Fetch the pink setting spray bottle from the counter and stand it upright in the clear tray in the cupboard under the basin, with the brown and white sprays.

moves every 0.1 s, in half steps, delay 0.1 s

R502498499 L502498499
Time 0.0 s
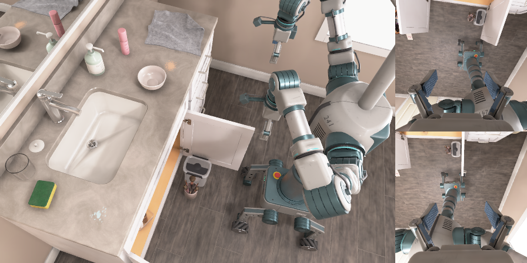C558 R589710468500600500524500597096e643675525 L574716392500600500523500597096e594679316

B500501498
B500502493
B500504486
B500507479
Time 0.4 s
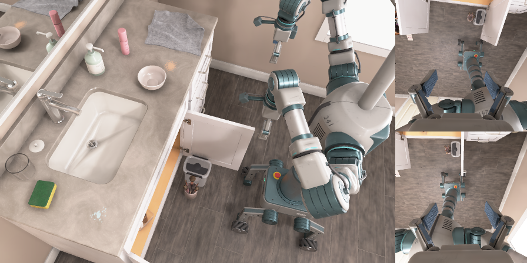C558 R590710469500600500525501597096e644675524 L573716393500600500524500597096e593679316

B501509472
B501511465
B501513459
B501515453
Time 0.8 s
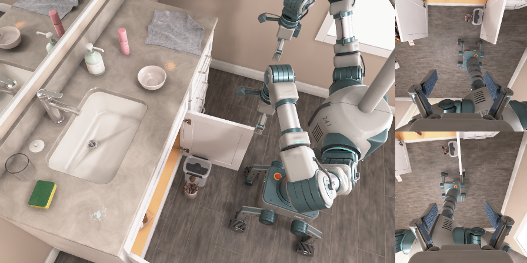C558 R594711472500600499534501594096e653675522 L570716398500600500533500594096e584679319

B502516447
B502518441
B502520437
B502522433
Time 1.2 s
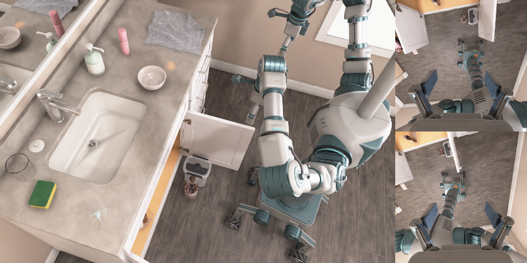C558 R602711476500600499549501587096e668675516 L567716407500600500548500587096e568679327

B502522429
R501496496 B503523425
B503524422
B503525420
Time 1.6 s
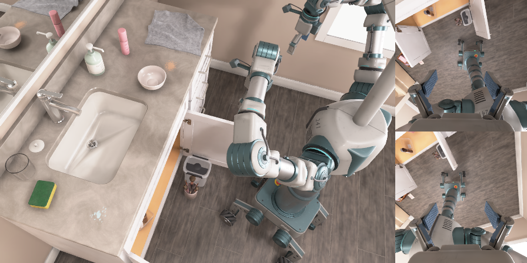C558 R615710479499600500567501574096e687675505 L564716420500600500567500575096e548679341

B503526418
B503526417
B503526417
B503526418
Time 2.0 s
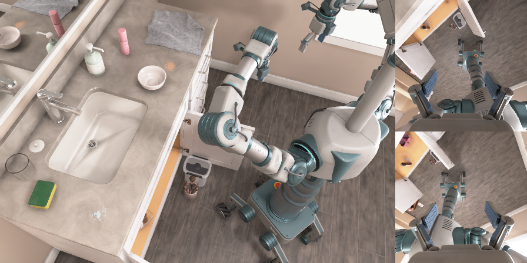C558 R629710480499600500584501554096e705675486 L565716435500600500583500555096e529679363

B503526418
B503525419
B503525421
B503524424
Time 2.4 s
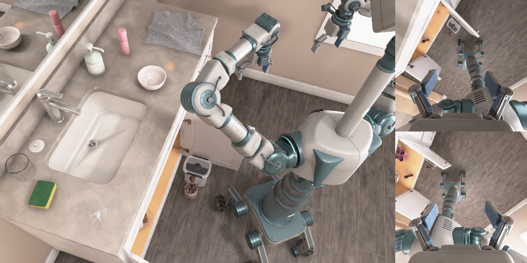C558 R642710477499600500595501532096e718675464 L569716449500600500594500533096e517679388

B503523427
B502521431
B502520435
B502519440
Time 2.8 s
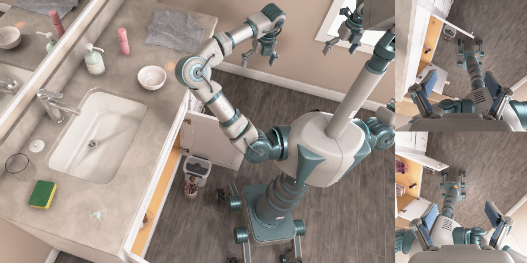C558 R653710471499600500599501510096e724675441 L576717460500600500599500511096e511679413

B502517445
B501515451
B501514457
B501512463
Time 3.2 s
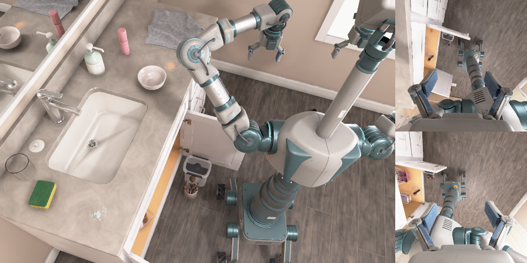C558 R660710466499600500600501494096e726675424 L582717467500600500600500495096e511679432

B501510469
B500507476
B500505483
B500503490
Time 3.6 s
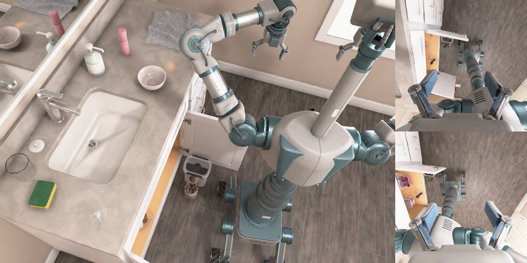C558 R663710463500600500599500485096e725675414 L586717471500600500599500486096e512679443

hold
hold
L483504507502496499500
L461510516506490500500
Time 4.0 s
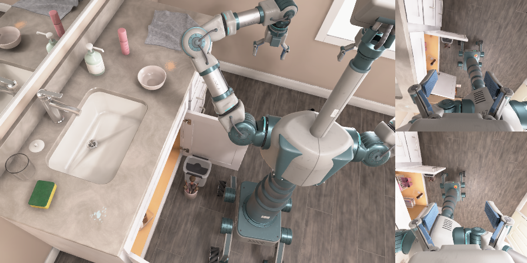C558 R664710462500600500599500484096e725675412 L586717471500600500599500485096e513679445

L441516528510486499500
L428520533512484499500e450534482
L417524538513482501500e446540477
L412526542513480501500e447548479
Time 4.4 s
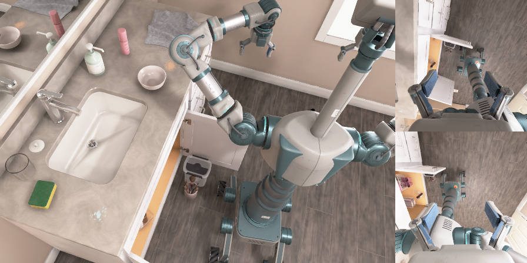C558 R664710462499600500599501484096e725675412 L573721478501600507600499496096e503686442

L408528545513478501500e449552478
L408526545515478502500e453550477
L408526543516478504500e457550478
L408526543516478504500e463550479
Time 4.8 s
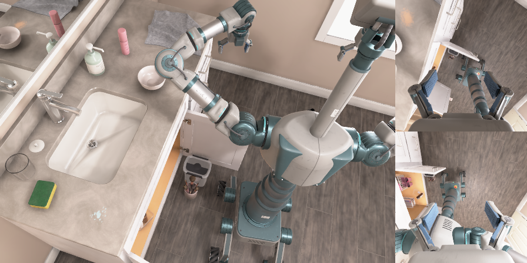C558 R664710462500600500599500484096e725675412 L552728489499599517599499513096e491697437

L408526545516478504500e467556484
L408526545514478507500e472556489
L408526545514478507500
L408526543514478507500
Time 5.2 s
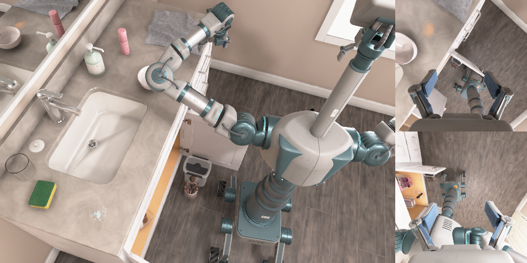C558 R664710462500600500599500484096e725675412 L532734499493596526596499529096e483710432

L408524543515478509500
L408524545515478509500
L408526545515478509500
L408526543513478509500
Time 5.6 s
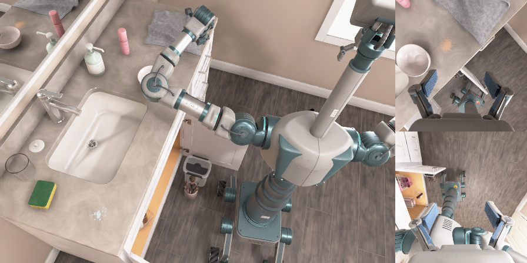C558 R664710462500600500599500484096e725675412 L511741510484593533590500544096e479719429

L408524543513478509500
L408524543513478509500
L408524543513478511500
L406524543513478511500
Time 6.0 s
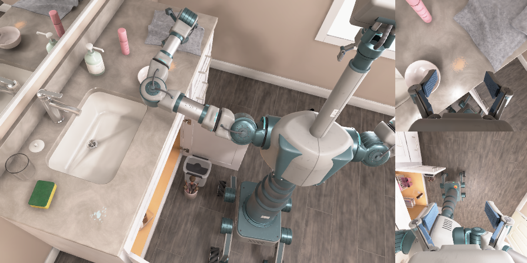C558 R664710462500600500599500484096e725675412 L490748520473589537581500559096e478724427

L408522543513478511500
L408522543513480511500
L412522542511480512500
L416520541511480512500
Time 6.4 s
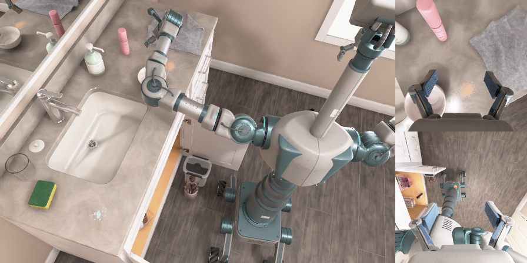C558 R664710462500600500599500484096e725675412 L469754530461584539571500571096e479725430

L427518536509482512500e516486529
L437514529509486510500
L450506523508488508500
L461504516506490507500
